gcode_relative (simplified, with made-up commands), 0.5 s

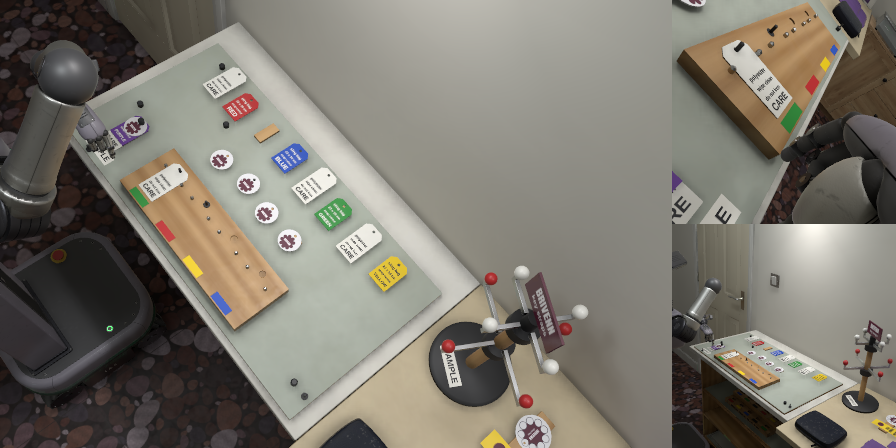R 296 -9 81, 3 -1 -100, 0 -100 1, 42, tips 12 2 104, 12 77 105, 5 37 62, -8 34 55. Base. Camera 117 -827 1314, 35 26 -90, 76 -64 11

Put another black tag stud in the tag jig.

G91 G1 X-15.2 Y32.0 Z-9.1 A-0.2 B0.9 C0.0 S42.0
